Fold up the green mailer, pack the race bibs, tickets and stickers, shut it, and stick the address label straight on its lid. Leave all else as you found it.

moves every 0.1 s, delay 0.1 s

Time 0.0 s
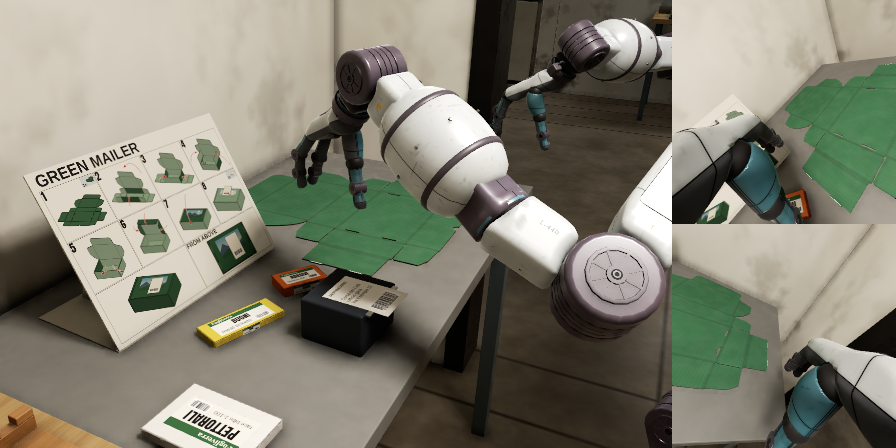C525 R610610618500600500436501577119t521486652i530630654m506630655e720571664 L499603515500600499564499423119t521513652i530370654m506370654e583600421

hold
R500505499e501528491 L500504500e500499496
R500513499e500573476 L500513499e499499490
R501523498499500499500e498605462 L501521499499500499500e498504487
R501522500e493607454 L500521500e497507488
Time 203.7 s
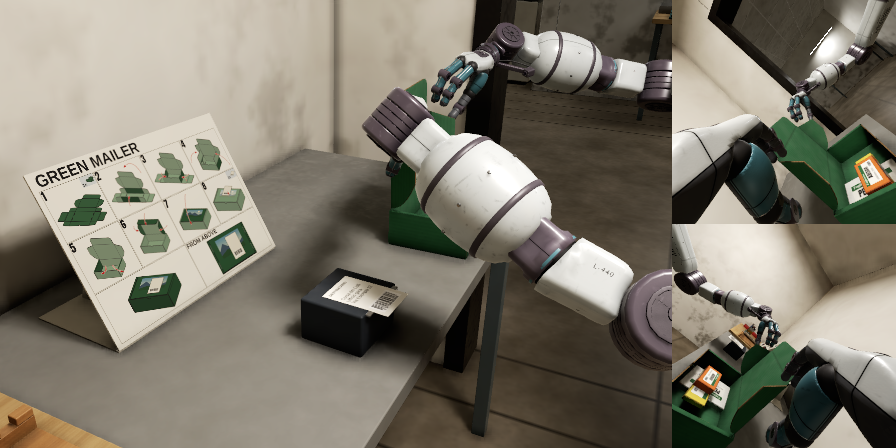C525 R566591616447578467457442431072t521512654i530604655m506604654e712590661 L530592535490578561476558422072t521488653i530396655m506396654e603610418

R491485506487503490500t500502500i500498500 L489484503501497483500t501496500
R485476509480504485500t501508500i500494500m500497500 L483476505501496475500t500499500
R482473510475505481500t500502500i500499500m500499500e476488499 L482474507501495470500
R481471508474506480500t500499500i500501500 L482472510502494467500
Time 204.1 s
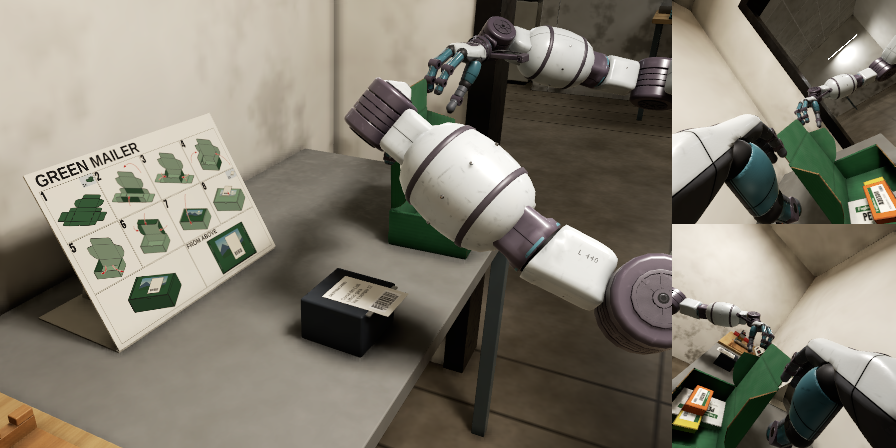C525 R562582618460577450442437449064t522516653i530600655m506602654e704587660 L525584537511577563500563422070t521486653i530397655m506396654e597604424

R481474503476505481500m500501500 L486474514502495469500t500501500e485484517
R481484488483503487500 L497484523501497479500
R480495474491501494500 L507495531501499490500
R482504467498500499500 L514505535
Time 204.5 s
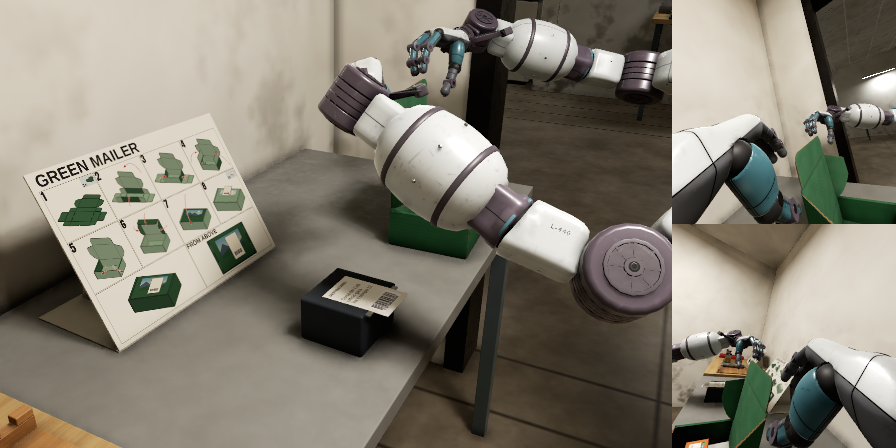C525 R556575615472569433428439467069t521513653i530603655m506603654e696584659 L523576544532570565522561424070t521487653i530397655m506396654e592600430

R485507467501499501500e486503493 L515507533500501501500
R488509471503498502500 L514509528500503504500
R490511474505496504500 L513510525500504507500
R493511478509494510500 L513511519502505513500
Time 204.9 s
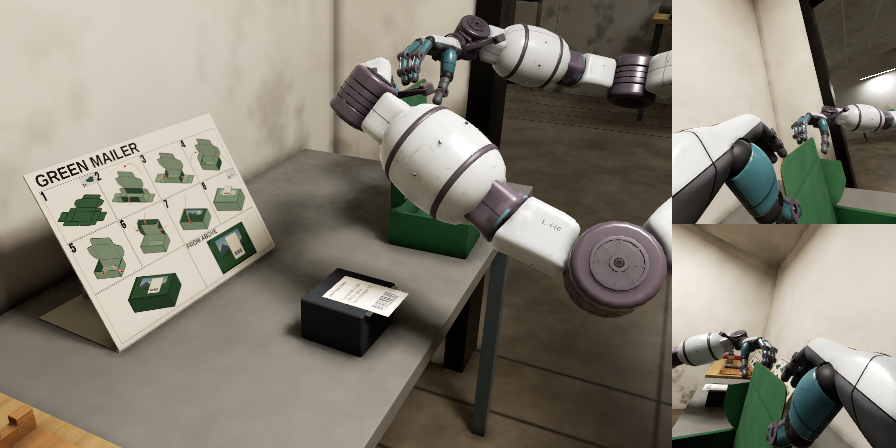C525 R549578602473570434430439463069t521513653i530603655m506603654e688587655 L529580558532570564518561423070t521487653i530397655m506396654e592603439

R497509481513494517500 L513509514504506521500
R504506485517495524500 L514506507507505528500
R509503488518497527500e516516499 L514503501509502531500e514518491
R512503491518500529500e523518500 L515503497510500532500
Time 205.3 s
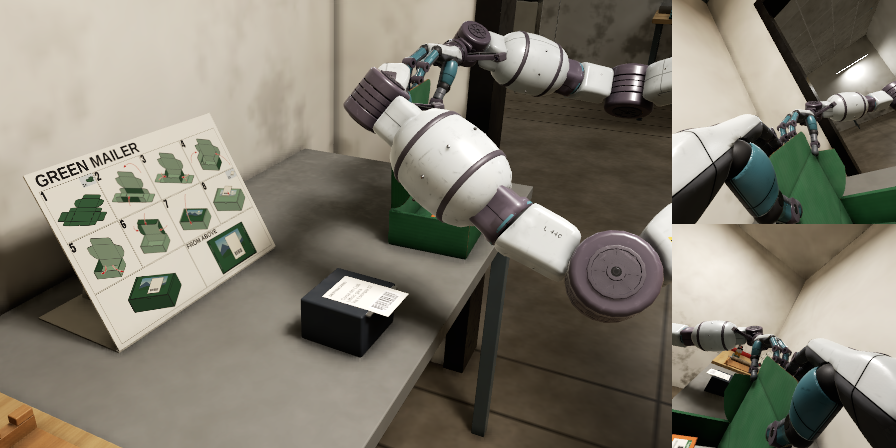C525 R549581596455573448453431445070t523513653i530603655m506603654e689593652 L533583561510572568490569428071t523488653i529396655m506396654e596609439

R512504492518502530500e526523498 L514504496511499533500
R511507492518502530500t497501499e526529494 L513507497511498533500t497498500
R510509493518502530500t496501499e524531490 L512509497511498533500t496498500
R509510493518502529500t495501499i501500500 L511510497511498533500t495498500i501501500
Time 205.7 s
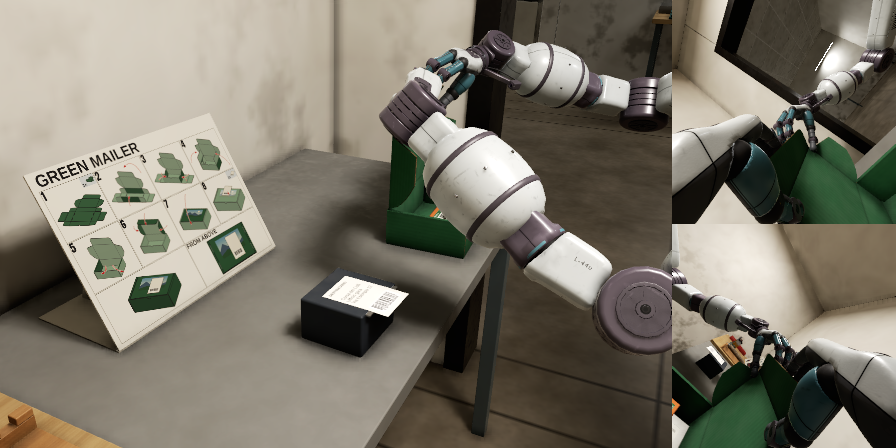C525 R553583593426558466480433429070t524512653i529603655m506603654e700603651 L538584560477558578460567438071t524488653i529397655m506396654e606620434

R509512493518502529500t495501500 L510511497510498533500t494498500
R508513493519502529500t495501500 L510513498510497534500
R507515494519503529500t495500500i501501500e518541471 L509515499509497534500t494499499i502500499
R505517495519505529500e516543466 L508517500510496533500
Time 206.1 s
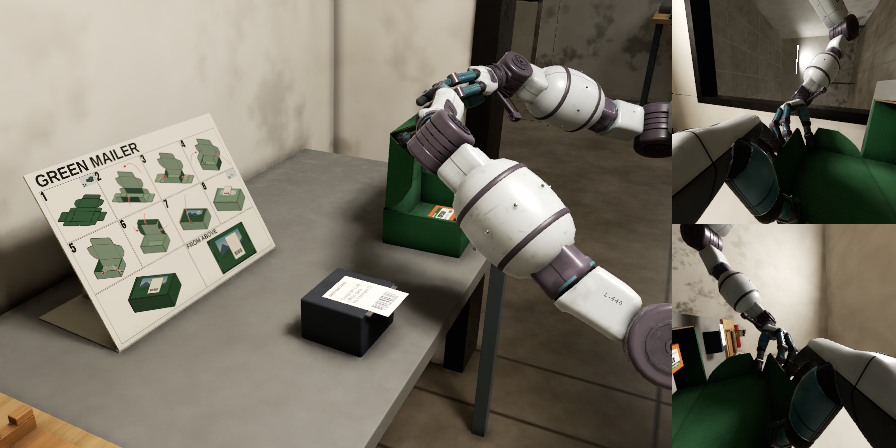C525 R556586591407530481501449414068t521514653i530603655m506603654e708618641 L541588559452530583434550444068t522485653i529398655m506396654e620633435

R503517495518506528500e514545459 L506517501510495532500t495501499i502499499
R502516496515505524500t498498500e509541458 L504517502509494527500t497502500i501498500
R501512498511504519500e506531464 L502512502507495520500t499503500
R500508499506503510500t501498500e503518478 L501509502504497511500i501498501
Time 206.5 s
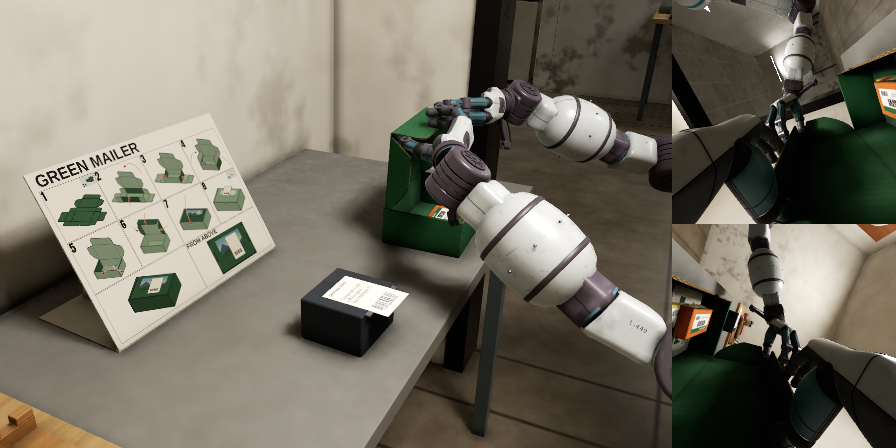C525 R557590590400500491509470405069t518513653i530603655m506603654e712634626 L543592559441499581423531444069t518486653i530397654m506396654e633644441

R499503500t502499500e501505494 L500504501500499503500t502502500i501498501
R498496501496499494500t503500500e498490513 L499497500497502494500
R498492502492497486500e496477528 L497493500495504485500t503501501
R497487504487495479500e492465539 L496488500492505477500
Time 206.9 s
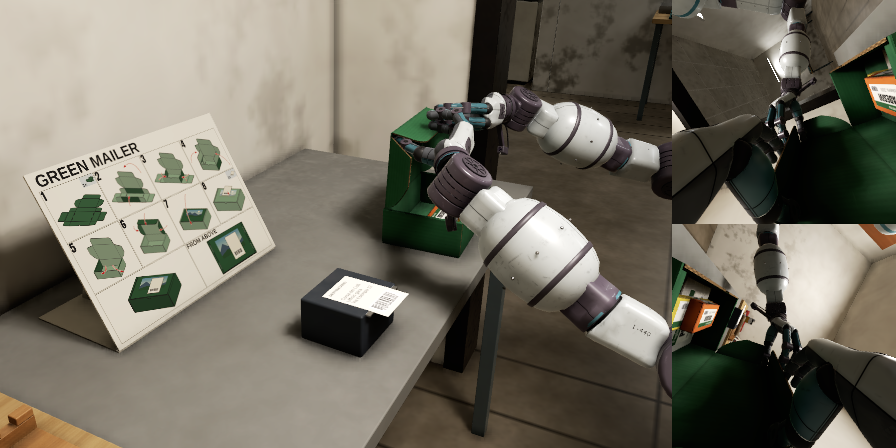C525 R556590590400502491508468406070t520513653i530604655m506603654e713635626 L543592559441501581423532444071t519488653i530396655m506396654e633644441

R497485505484494475500e490458542 L494486500491505472500t502500500
R498484505481495474500e490457538 L495484499492505469500t502500500i500501500
R499484505481497475500i499500500 L495485498493503469500i499500500
R505483507483499479500 L498482491495502473500t501494500i499504500m500502500
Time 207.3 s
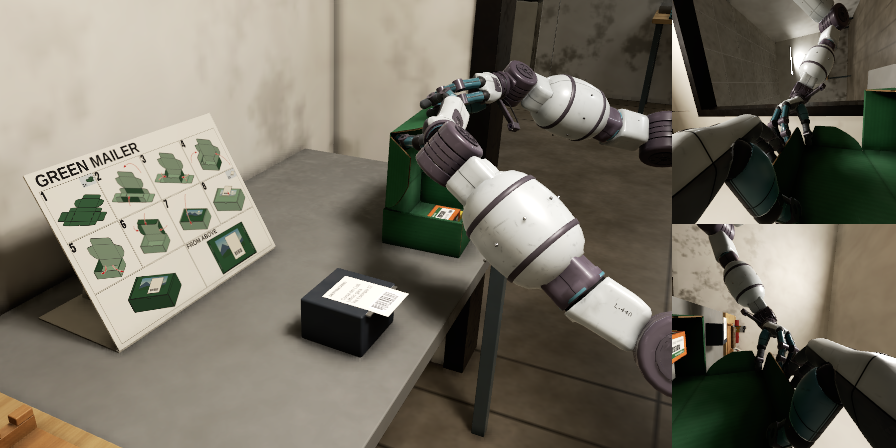C525 R556585592409535480497443418070t521513653i530604655m506603654e708615644 L541587559455535582440556443071t521487653i530395655m506396654e618632434

R513481511487499484500 L500481483497501480500t499500500i499502500m499500500
R519485522493499491500i500499500 L496484471499501489500t500501500
R521489531e521491511 L490490464m500499500
R518496532e520496507 L487496466
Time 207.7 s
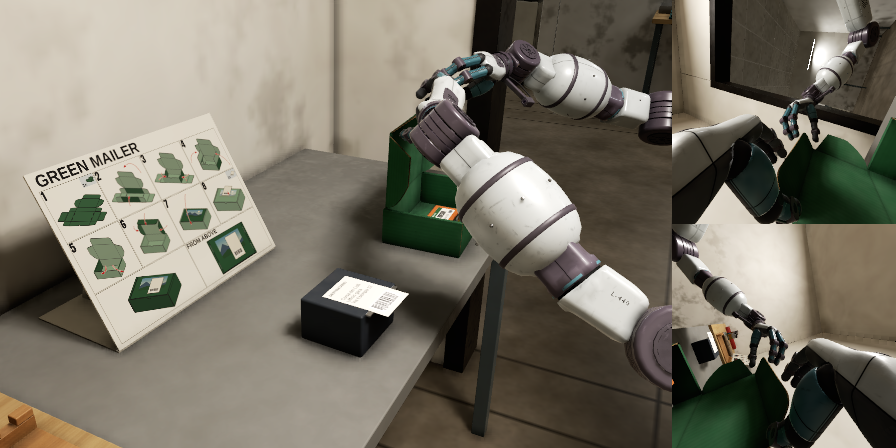C525 R563579600415546474488435425070t521513653i530603655m506603654e714607651 L540581549464546581451565442069t521487653i529397655m505397654e615626426

R512498525e515498504 L488498474500500500500
R506500515 L493500486
L497500495
hold
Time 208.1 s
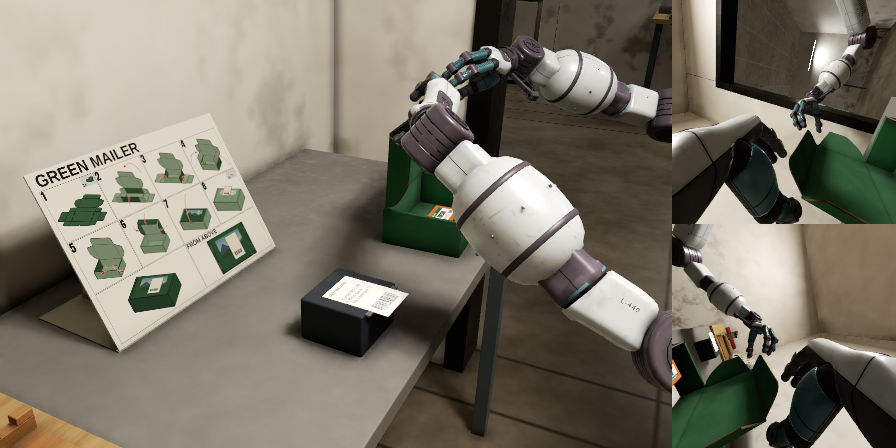C525 R566579606415546474488435425070t521513653i530603655m506603654e718607652 L536581542464546581451565442070t521487653i529397655m506397654e615625423

hold
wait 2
R498501503497500493500 L496501500496500493500
R495502506494499484500 L492502500492501485500
R492502510491498476500 L487502500487502478500
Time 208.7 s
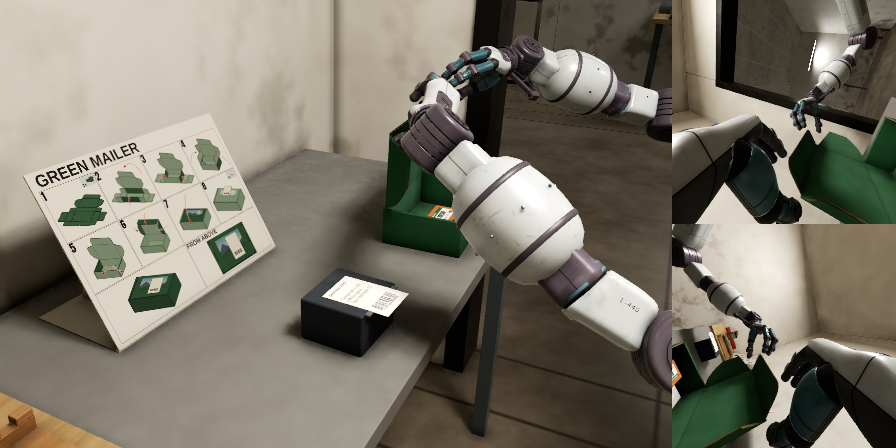C525 R566579607418550473484434426070t521513653i530603655m506603654e716603655 L536581542467550580455566440070t522487653i529397655m506397654e612622422

R490504512489497471500e478462517 L484505500484503473500e467462497
R489505513488497468500 L482505500483504471500e465459503
R489505514488498467500 L482505500483503470500
R489506512488498467500 L483506501483503470500
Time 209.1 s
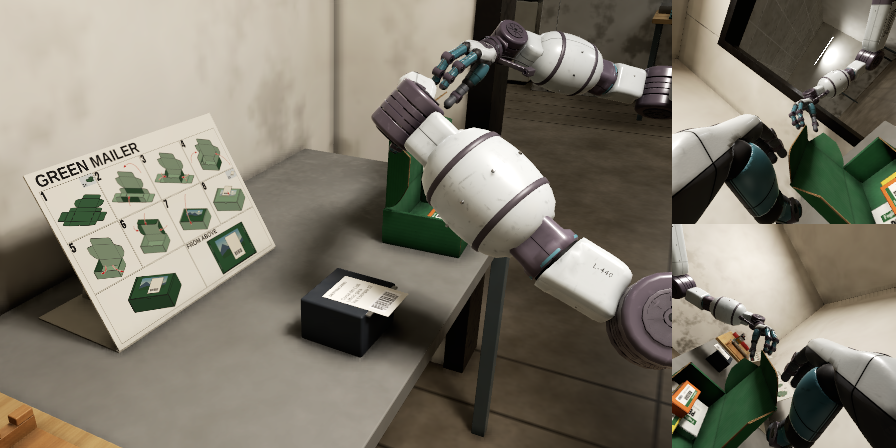C525 R563582611445574460460435435070t521513653i530603655m506603654e705589660 L531584541494574567477564427070t522487653i529397655m506397654e598607423

R489507513489497468500 L483506501483503471500
R489508513489497468500 L482507501483503471500
R489508513489498468500e459479493 L482508501482503471500
R488509512489498468500e458479490 L483509501482503471500
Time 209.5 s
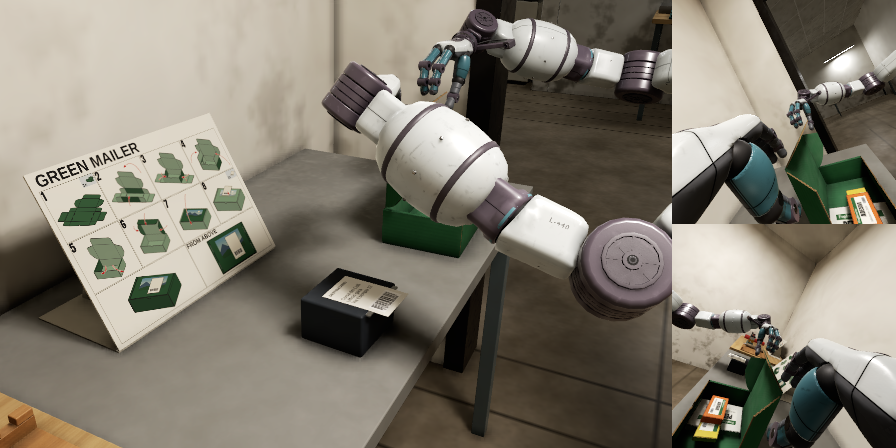C525 R560585616483582446435449443070t521513653i530603655m506603654e689581658 L525587540530582548498551414070t522487653i529397655m506397654e587593434

R488509511489498468500e455481485 L484510502482503471500
R488512508489498468500e453485480 L485512505483502471500
R487515503490498471500e454488477 L488515508484502474500
R487520491493498480500e466497479 L498520516489502483500
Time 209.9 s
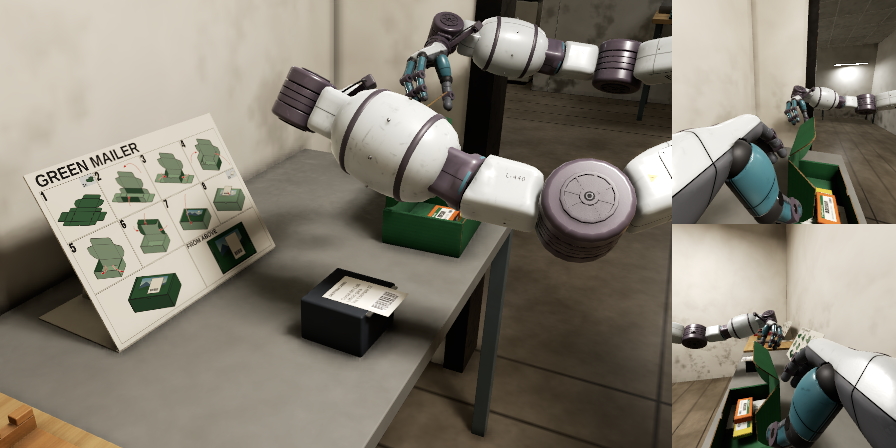C525 R558588619517574434421470447070t521513653i530603655m506603654e675575653 L521590540561573529510530405070t522487653i529397655m506397654e581583448

R488522479497499490500e480505485 L508521523494501492500
R490522471 L515522527
R491519470500502499500 L517519526499497499500
R495514472497509498500 L518514521500491496500
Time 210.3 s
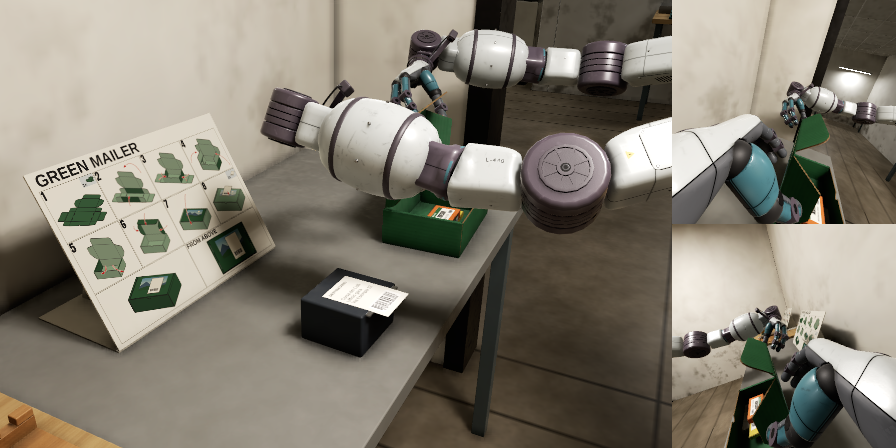C525 R553597611532564430417483447070t521513653i530603655m506603654e665578645 L523599549574564521512518402070t522487653i529397655m506397654e581583460

R500509475494515496500 L519510515500485493500
R505504477495512498500 L521504511502488495500e515532468
R507500477498505503500 L523501510504495501500
R513502480502500511500e522511508 L524502503508500509500
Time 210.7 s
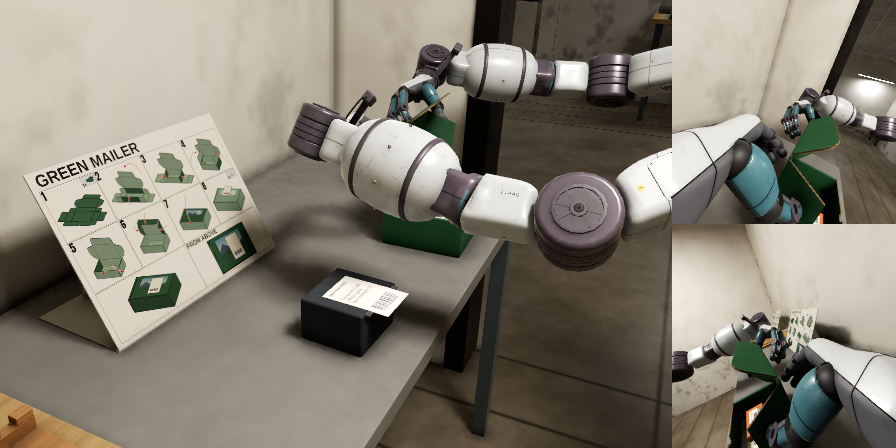C525 R552600601523559423410483460071t521512653i530603655m506603654e674585648 L532602556574559532527517405071t521488653i529397655m506397654e586594450

R519505484504497518500t501501501e528513510 L524506495511503514500t501499500
R524507488505496521500 L524508489513504517500
R524507489506496520500 L523507489513504517500t500498500
R520508491505496517500t500502500 L520508490510504514500
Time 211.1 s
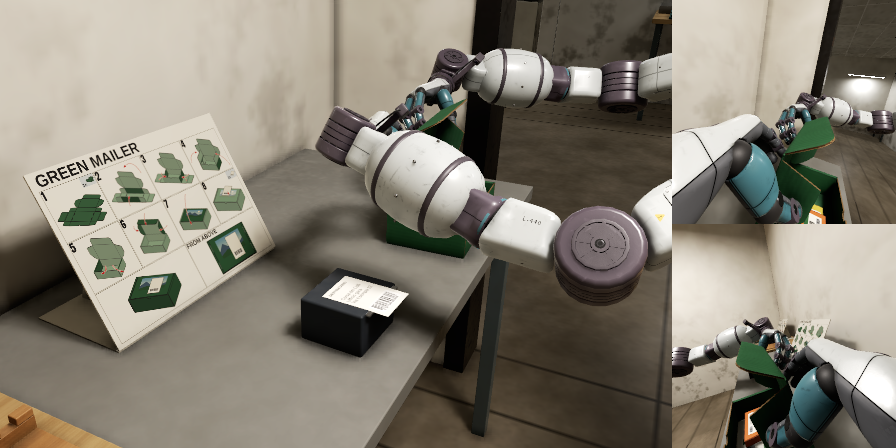C525 R560602595511568427418465455071t522511654i529603655m506603654e686591652 L541604555562568538518535408071t521488653i529397655m506397654e593605440

R514507493504497513500t500501500 L514507493507503510500
R507505496501498507500t500506500i500495500m500498500 L507505497504502505500i501500500
R502503499500499502500 L502503499502501502500t500498500
R500502500 L500501500i501501500
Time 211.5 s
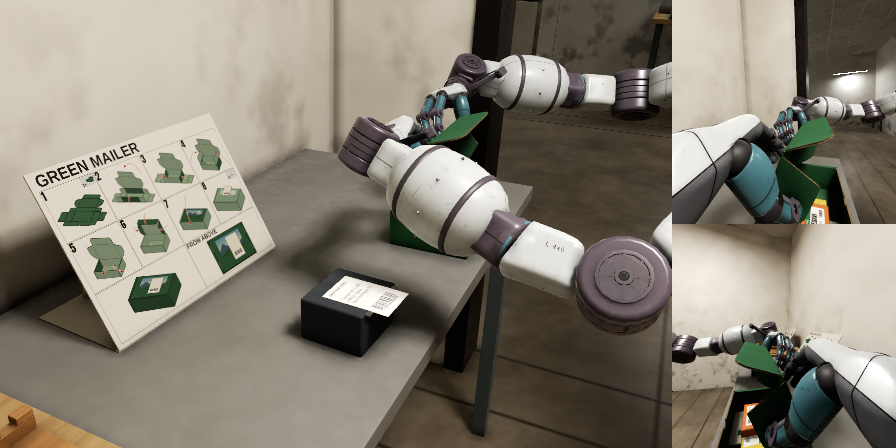C525 R564605592502572431425455451070t522513654i529603655m506602654e691594652 L545606552554572542510545411071t522488653i530396655m506397654e596609436

Ri500495500m500498500
Rt499504499
R501503499500499500500m500498500 L501502500500501500500
R505508498500498501500t499502500m500499500 L504508499501503501500
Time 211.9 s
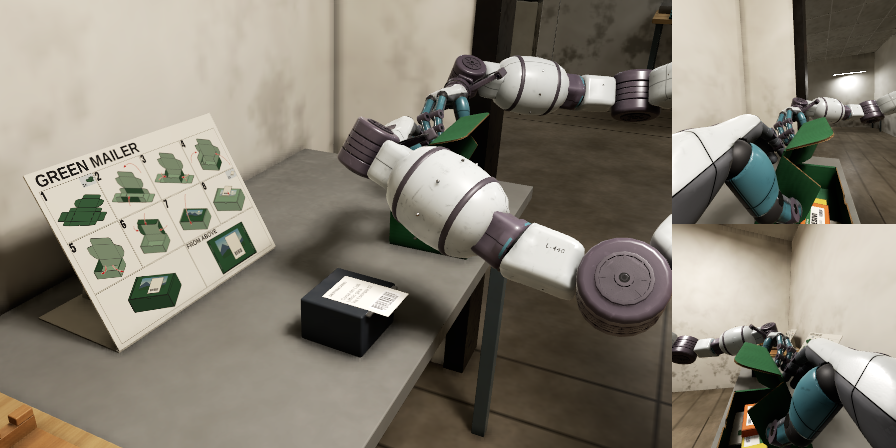C525 R564605592502572431425455451066t522515653i529603655m506600654e691594652 L545607552554572543510545411071t522488653i530396655m506397654e596609436

R509513497502496503500t499501500i500496500 L507514497502505503500
R511516495505494508500t499500500i501497500m500501500 L510516496504507508500
R510513495506494511500i501498500 L510512496504507511500t499498500
R507508497504496507500t499500500i500499500 L507507497503504508500
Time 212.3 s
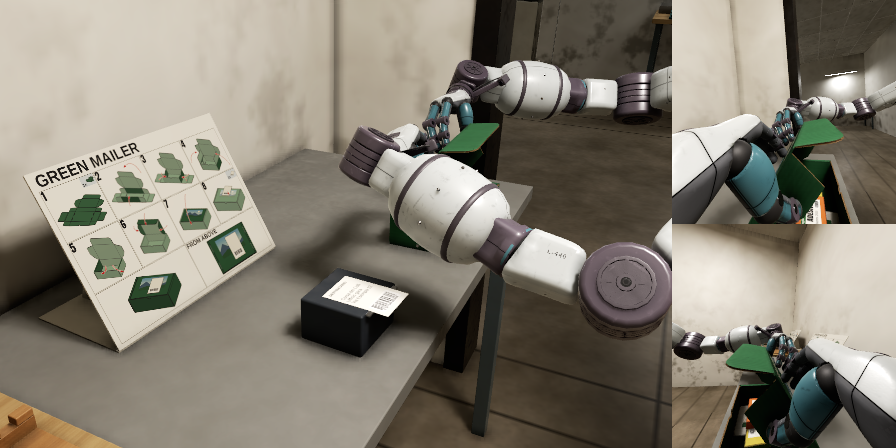C525 R568610591500575434432452445066t522514653i530601655m506600654e693597651 L548612551552575542500549413071t522487653i530397655m506397654e598611436

R503503499502498503500t499500500 Li499502499
hold
hold
R505504497502497503500e502498502 L505503498501503504500i500501500
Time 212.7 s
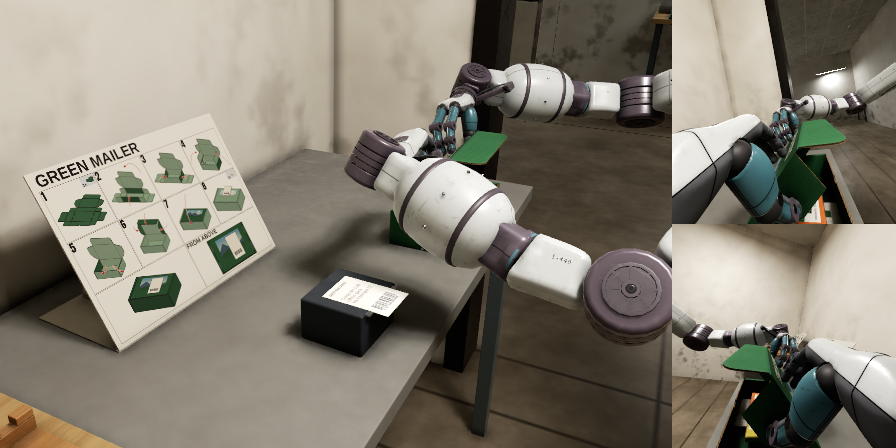C525 R569611591498576435436450442067t521513653i530602655m506600654e694598651 L549613550549576542496550414070t521487653i530397654m506397654e599612436

R510506495505495507500 L510506496502506508500
R514508494506493508500 L513507494503507510500i500500501
R513506495506493508500t500501500 L513506495503507510500
R508505496504496505500 L508504496
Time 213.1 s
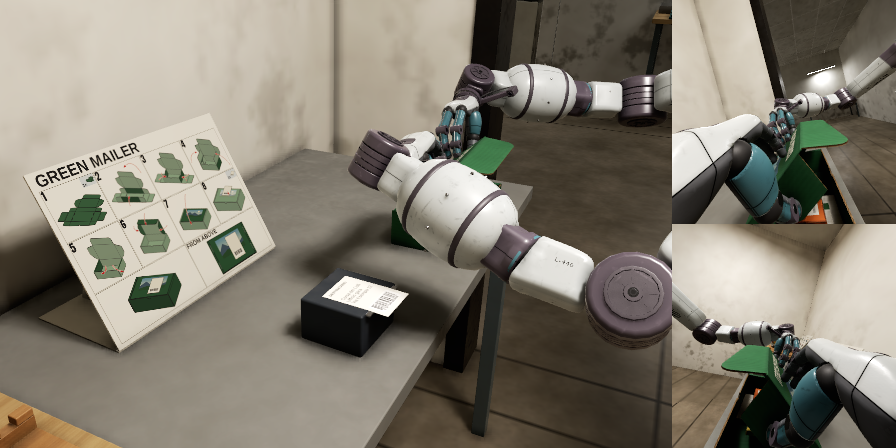C525 R573613589496580440444448435068t521513653i529602655m506600654e697598652 L553615549544580541484552416070t521487653i529397654m506397654e601614434

R503502498502498502500 L503502499
L500501500500501500500i501502500
Lt500498500
hold
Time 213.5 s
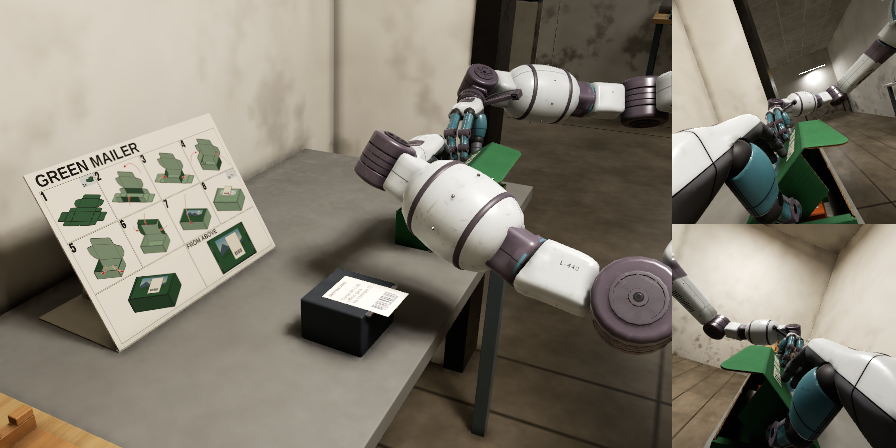C525 R574614589495581442448448432069t522512653i529602655m506600654e697598652 L554616548542581540480552417071t521487653i529396655m506397654e601614433

hold
Li501502500
hold
R499501499
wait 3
R501497500501499492500 L497495495t500498500e497494495
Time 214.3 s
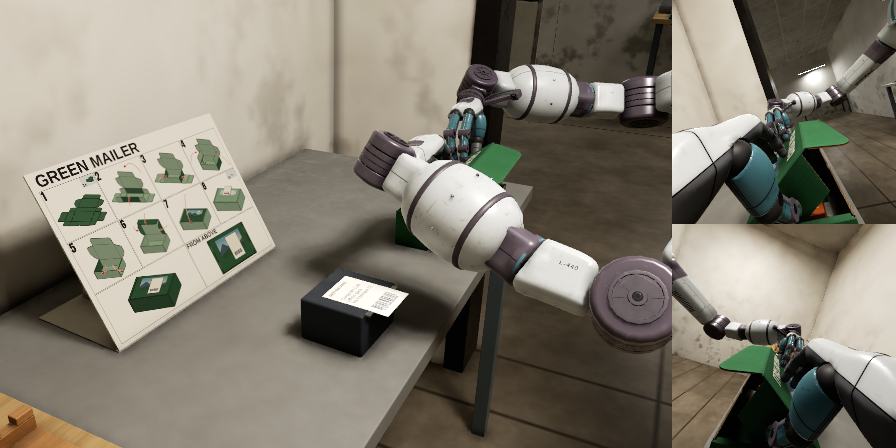C525 R574614589495581442448448432069t522512653i530602655m506600654e697598652 L554616548542581540480552417071t521487653i530397655m506397654e601614433

R503495500503497483500 L493489490499500501500i500502500
R504491499505496473500 L486481489497499504500i500501500
R505491498508495468500 L482480495493499508500t500500501i499499500
R502488498515497469500i500501500m500503500 L478481511486499515500t500501500
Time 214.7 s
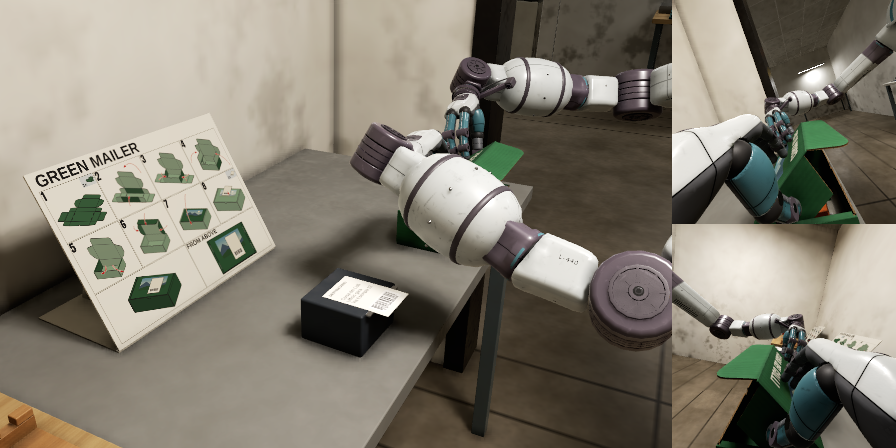C525 R576612588519582446439467428067t521513653i529602655m506600654e686589653 L551611545539584538479549415068t521486653i530398655m506397654e597608431

R500487497522499473500t500499500e461456499 L477486528479498520500
R498486495526502477500i501502500e465454499 L478489538477498523500i500499500
R499491497519503486500 L485493527484498516500
hold
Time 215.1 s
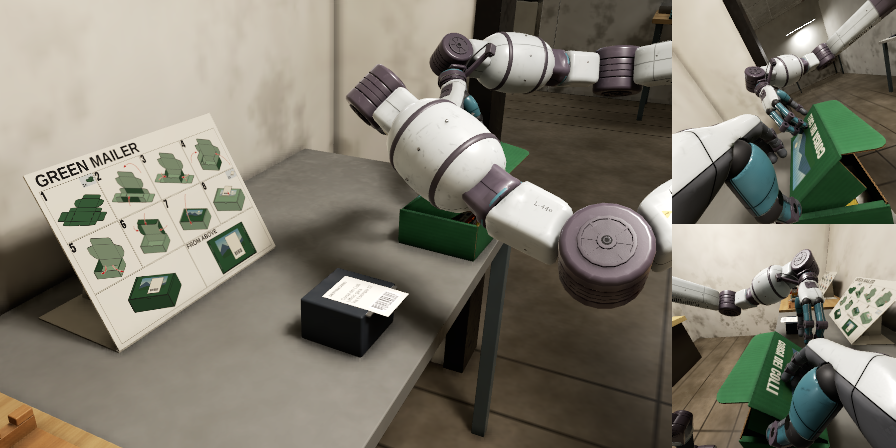C525 R578607588550581470434512425070t521513653i530603655m506603654e673574652 L540607554515598514471518406070t521487653i530397655m506397654e586592443

hold
R500499499
hold
hold
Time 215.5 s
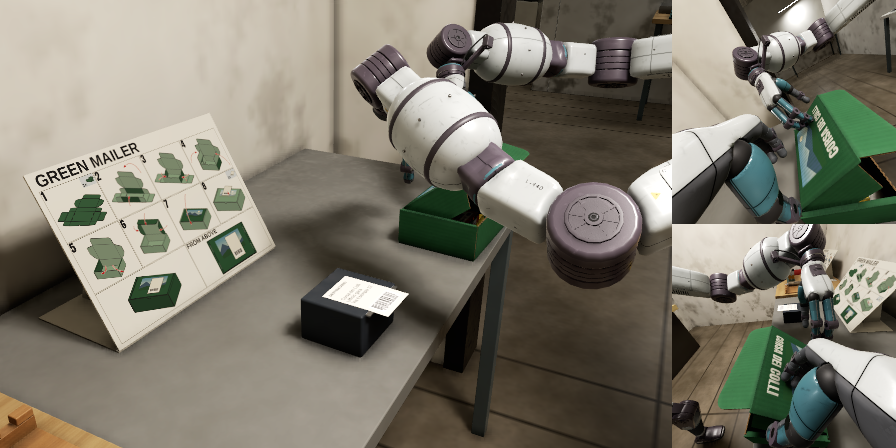C525 R578607588551581472434516427070t521513653i530604655m506603654e673573652 L540607555512599511472515405070t521487653i530397655m506396654e586592442

R500498499505501497500 L496498507496500505500
R500495497511504493500i499500500 L493499516491500508500
R501492493516513491500i499499500 L493506530490501507500
R503493489519522491500 L495519539491503502500
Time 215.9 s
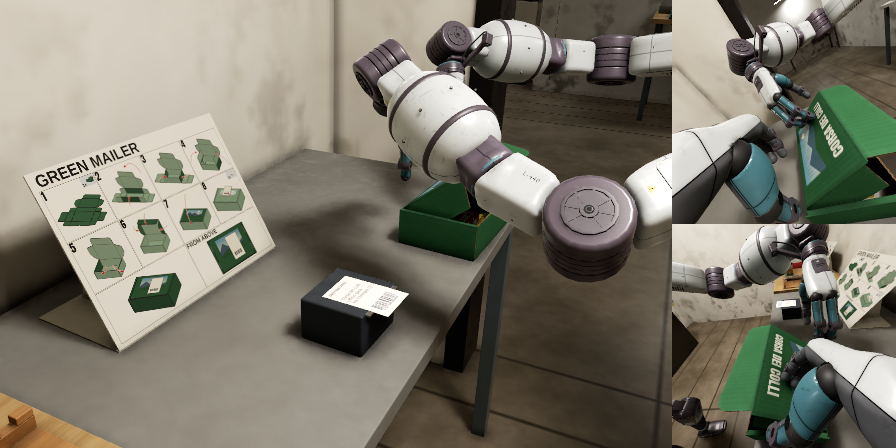C525 R578605588555581477432527431070t521513653i530604655m506603654e670569652 L537606559506600504471505404070t521487653i530397655m506396654e583588450

R505493487519529492500 L498527544494504498500
R505493484517531494500e506477509 L500529543496504496500
R506494478513529501500 L502532536497504496500
R506494471511527508500i500501500 L503533530498503496500
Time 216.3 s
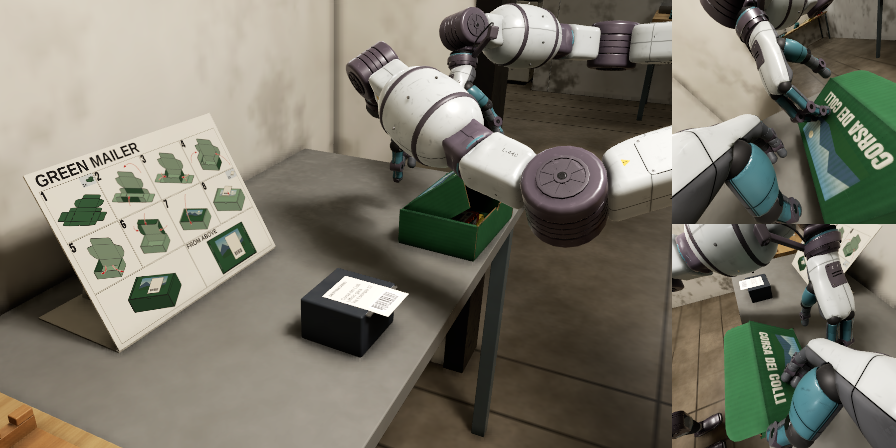C525 R580603582554581476417548472070t521512653i529602655m506603654e673560655 L537617575510599495466499406070t521487653i530397655m506396654e583586470

R507496472511526512500 L505534517
R506498476513527513500 L507534505
R505501482516528513500i501501500 L507531497
R505503486517529513500 L507526495e504513491
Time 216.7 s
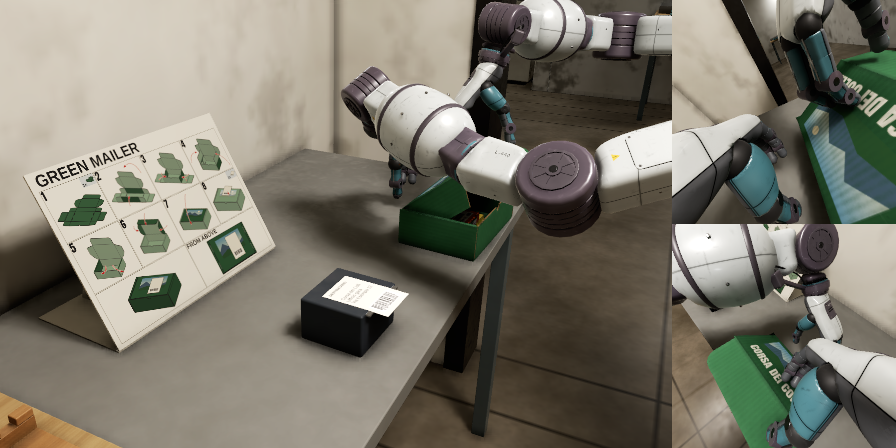C525 R581602572530592475407534513070t521512653i529603654m506603654e675557657 L539631581513599494464499407070t521487653i530397655m506396654e586591475

R505504489518529512500 L507518496
R504504490518528511500e470492483 L507509497
R503504490516524510500i500499500 L505504498
R501504492513519509500
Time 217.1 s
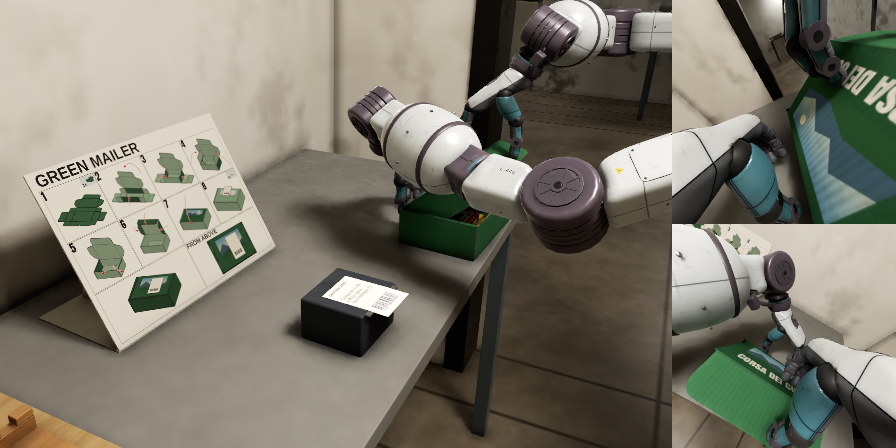C525 R582603569509599488415514551071t521512653i530604654m506604654e669555654 L542637580512599494464499407070t521487653i530397655m506396654e587594472

R502506494512511509500t501501500
R502509497513504511500 L500499501500501500500
R499513499515500515500e489503491
R495517500515500516500e489505491
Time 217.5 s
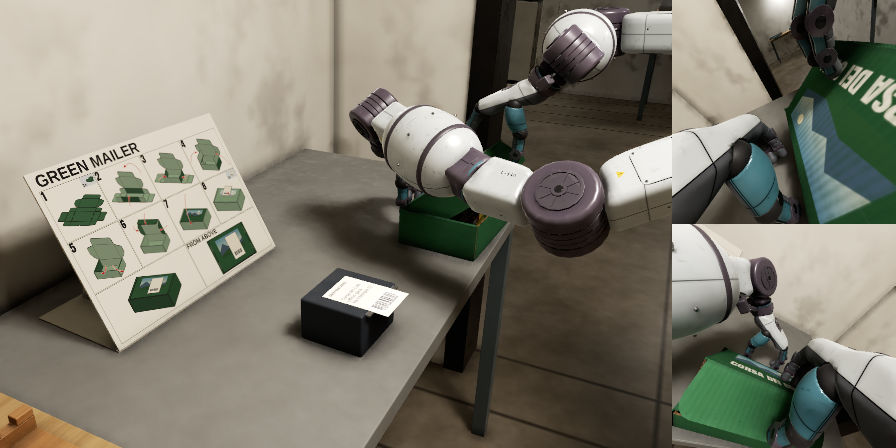C525 R582605567493600505425492566071t521512653i530603654m506604654e661555648 L542637579512599494464499407070t521487653i530397655m506396654e587595471

R491518503511500512500
R487517506506500505500
R484514508500500499500t502502500 L499501500
R485511509495500494500
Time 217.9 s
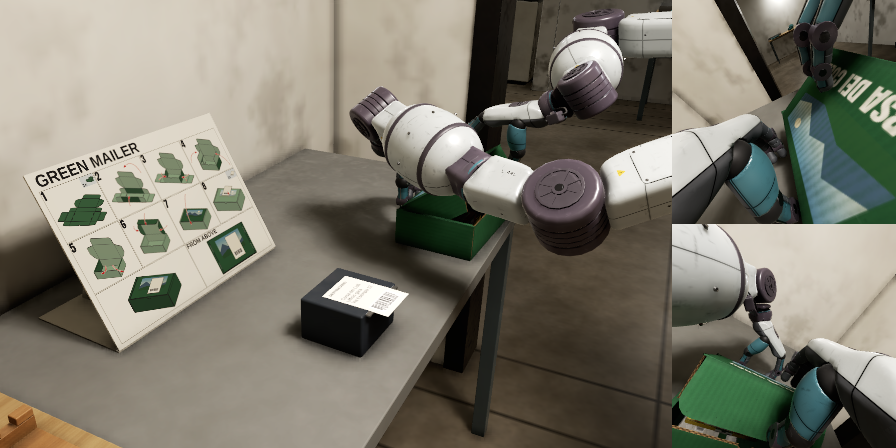C525 R578611569477595520428470563071t521512653i530603654m506604654e658557645 L542637579512599494463499407070t521487653i530397655m506396654e587594472

R488507508494500493500
R491505506495500494500t502503500e503498503 Lt501500500
R494504503t503504500 Lt502500500
Rt503505500
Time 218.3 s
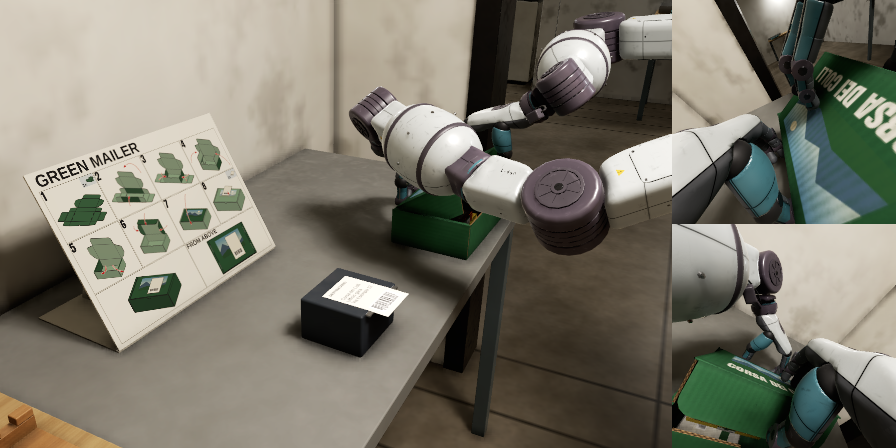C525 R574614571486598512426481564072t520510653i530603654m506604654e659557646 L542637579512599494463499407071t520488653i530397655m506396654e587594472

hold
Rt503505500 Lt503500500
R499501501500501500500
R499504500499502500500t503506501
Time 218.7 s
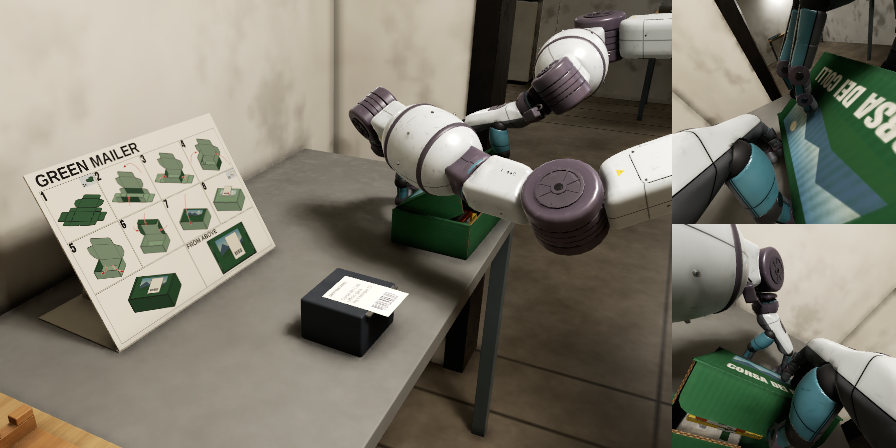C525 R574614571486598512426482564071t521512653i530603654m506604654e659557646 L542637580512599494463499407071t520488653i530397655m506396654e587594472

R499507498499504499500 Lt503499501
R501511497499505498500 Lt504499501
R503513496498504497500t504506500
R506513495494503494500m500497501
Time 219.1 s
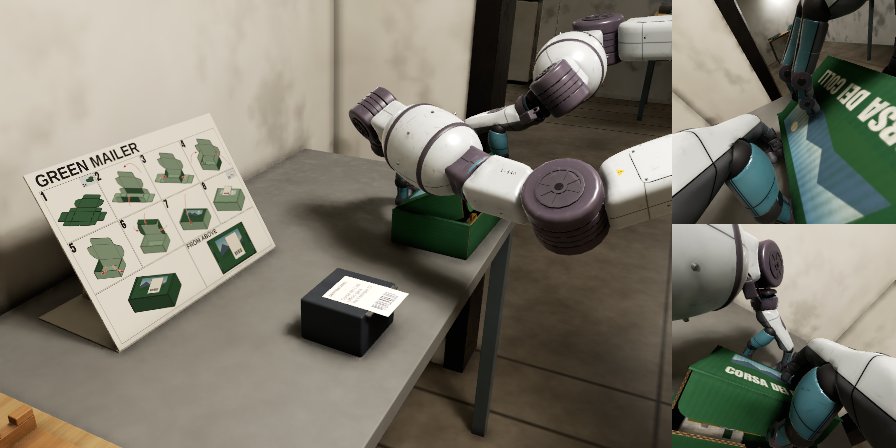C525 R574616570488599512429483568072t521512654i530603654m506606654e658559645 L542637579512599494463499407071t520488654i530397655m506396654e587594472

R508511496491501491500 L500501500t504499500
R507510498487500488500m500494501e509504506
R506511498484500485500m500492500
R504510499485501485500
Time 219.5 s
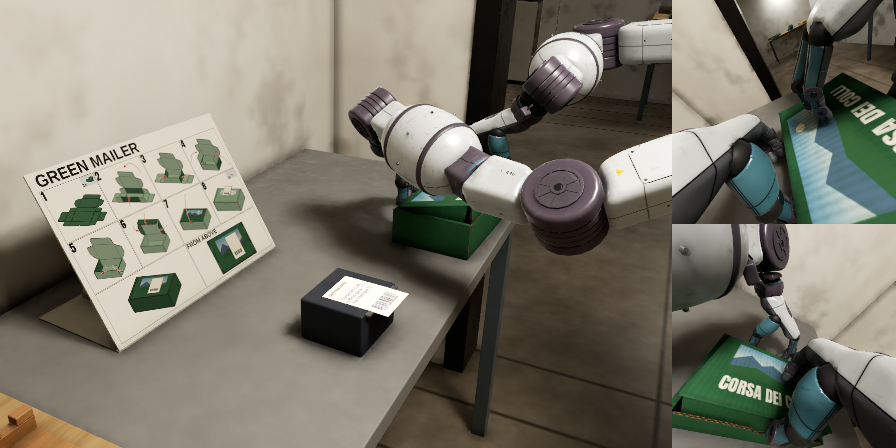C525 R577620568503600497428505570068t524516653i530603654m506605655e660562646 L542637579512599494463499407070t523487654i530397655m506396654e587594472

R502508500487501487500t499500500m500493499
R500505500492500492500t498497500 Lt499500500
Rt498496500
Rm500499500 Lt498501499
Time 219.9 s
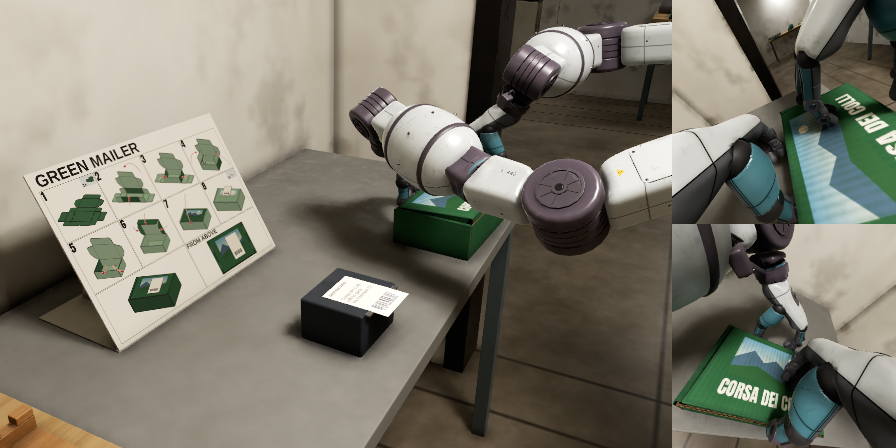C525 R578621568513598486430519569066t522515653i530604654m506599654e662563647 L542637579512599494463499407070t523487654i530397655m506396654e587594472

Rt499498500m500503501 Lt499501500
Ri500499501m500504500 L498499500
R502503499m500505500 L496490498t499500500
R502498500m500505500 L493478496
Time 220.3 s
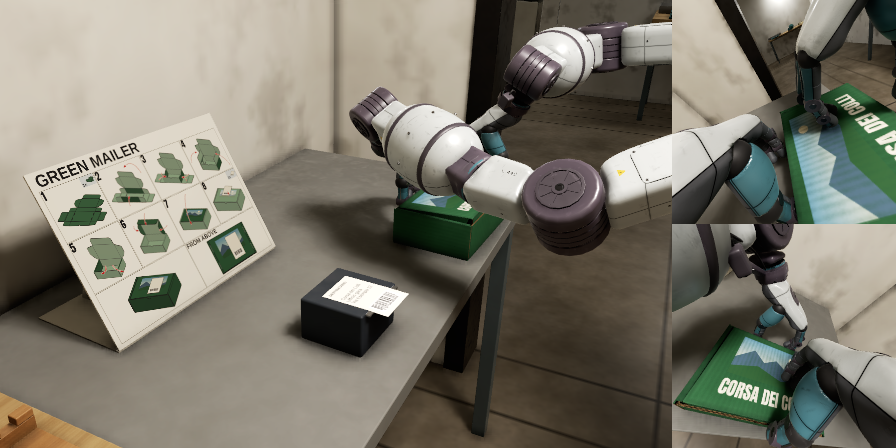C525 R578621568513598486430519569070t522513653i530605655m506602654e662563647 L542636579512599494463499407071t522488653i530397655m506396654e587594471

R503491503498499499500i500498501 L490466493
R507486507497497501500i500497500m500500501 L490460489500498499500
R515489516494494506500i500499500e535497524 L494463478501491496500
R524498525491491509500i500500499m500499500e558501536 L499474464502483492500
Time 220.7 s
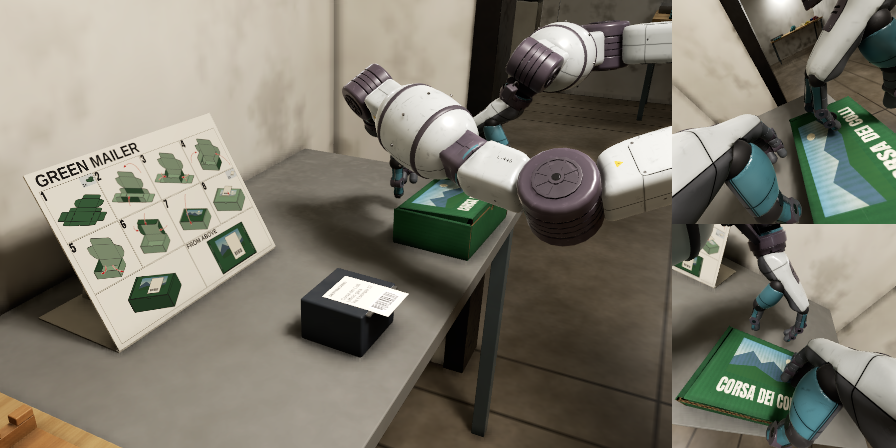C525 R581617570511598482427520565070t522513653i530602655m506604655e668562652 L538621574514599495468500405070t521487653i530397655m506396654e584589467

R529504530489489511500e574505539 L504490451503476489500e506519435
R529505530488489512500e580506535 L508499444503471486500
R528505530488489513500e584503530 L510504440504468485500
R529506530488489512500 L510506439504467484500
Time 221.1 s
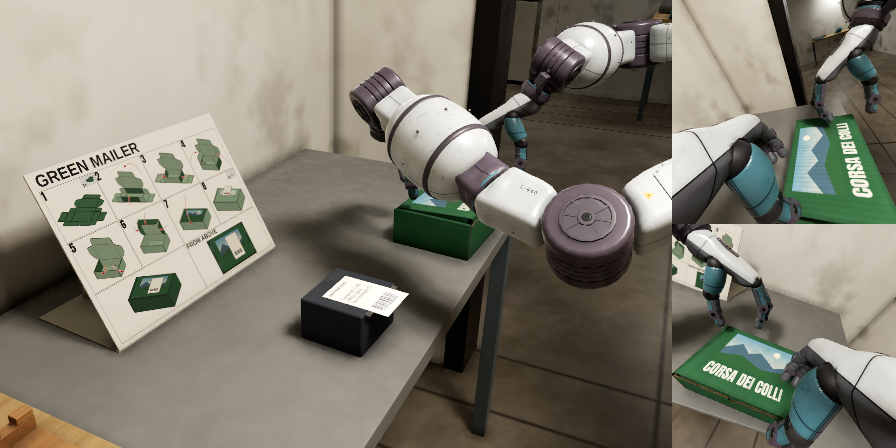C525 R591618582499595468415516550070t522513653i530603654m506603654e698564666 L541618554530595507506506400070t521487653i530397655m506396654e589598439

R529505531489489512500 L511505440504468485500
R529506531489489512500 L512506440504468485500
R529508530488489512500 L513506440504468485500
R527511527488489512500 L514508442504469485500
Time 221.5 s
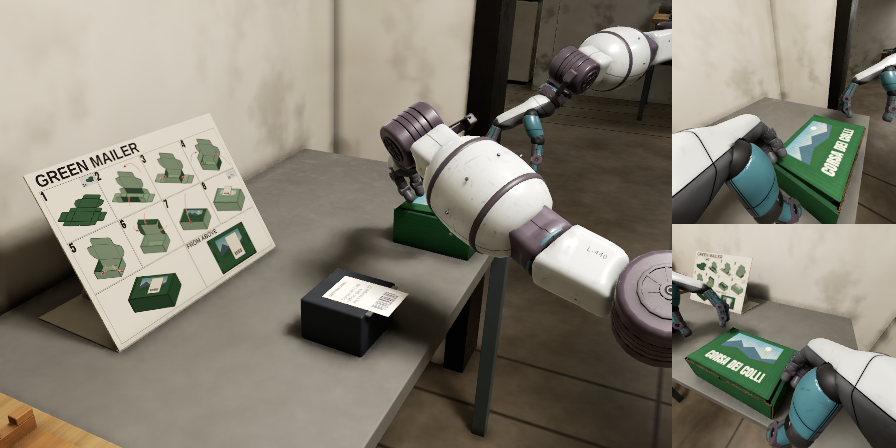C525 R603620593491588453406508534070t522513653i530603654m506603654e730561672 L547620531540587528551505414070t521487653i530397655m506396654e604604407

R520517518491492509500 L518515455503477489500
R512523507495496506500 L521523472501486493500
R505527497497498502500 L522529488500494496500
R500526494e495508499 L521530496e517504484
